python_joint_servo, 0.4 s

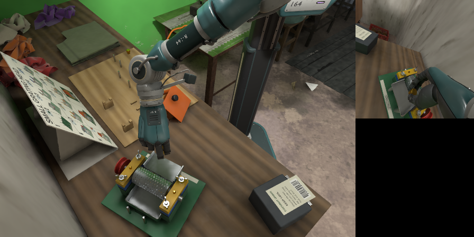R joints 109 10 127 103 117 64 54, 456 -461 976, -1 0 -100, 100 3 -1, 12, tips 16 32 125, 24 57 125, 7 61 126, -10 43 56, -22 42 51. Torso joints 787. Base. Camera 837 -440 1556, -64 4 -77, 8 100 -2
arm.servo_j([1.902, 0.166, 2.216, 1.802, 2.042, 1.122, 0.935])
arm.gripper.move(0.012)
arm.move_thumb(0.016, 0.032, 0.125)
arm.move_index(0.024, 0.057, 0.125)
arm.move_middle(0.007, 0.061, 0.126)
arm.move_ring(-0.010, 0.043, 0.056)
arm.move_little(-0.022, 0.042, 0.051)
torso.move(0.787)
base.move(0.000, 0.000, 0.000)

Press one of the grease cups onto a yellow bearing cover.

arm.servo_j([1.785, 0.113, 2.267, 1.504, 2.016, 1.041, 1.112])
arm.gripper.move(0.000)
arm.move_thumb(0.017, 0.041, 0.122)
arm.move_index(0.023, 0.054, 0.124)
arm.move_middle(0.006, 0.055, 0.124)
